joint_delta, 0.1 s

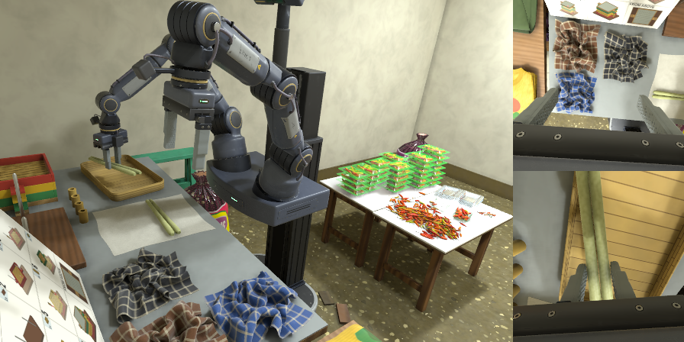R joints -16 34 -26 93 -7 54 64, 505 -263 868, 0 0 -100, -91 -41 0, 32. L joints 9 36 -3 23 -17 109 -20, 557 417 1152, 10 0 -99, 0 -100 0, 110. Torso joints 446. Base. Camera 836 997 1390, -57 -72 -39, -80 59 7

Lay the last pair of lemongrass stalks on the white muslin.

R493500525506484501443498 B500500500
